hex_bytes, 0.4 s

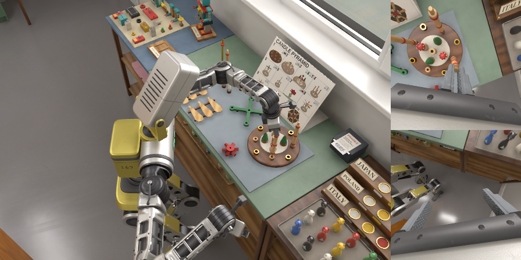R 70 1218 548, 16 94 30, 87 0 -49, 110. L 295 1277 998, 26 97 -2, -6 0 -100, 9. Base. Camera 1508, -3 78 62, 100 4 0

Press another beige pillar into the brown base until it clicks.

8008008008008008000007E380187A800800800FFF800800800
